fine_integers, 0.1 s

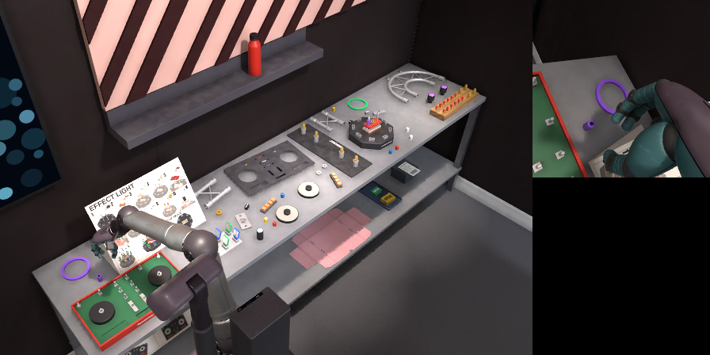R 585 144 176, 2 1 -100, 81 59 3, 32, tips 15 23 124, 24 70 125, 6 70 125, -10 40 66, -21 39 60. Base. Camera -677 478 1588, 56 -49 -67, -66 -75 -1
58524,14440,17572,14179,27896,352,3190,1528,2345,12387,2411,7036,12526,605,7035,12521,-977,4032,6581,-2104,3872,5975,0,0,0

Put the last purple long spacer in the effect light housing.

58554,14414,17547,14180,27902,362,3176,1543,2309,12391,2413,7029,12528,603,7078,12525,-981,4043,6591,-2076,3863,5970,30,944,0
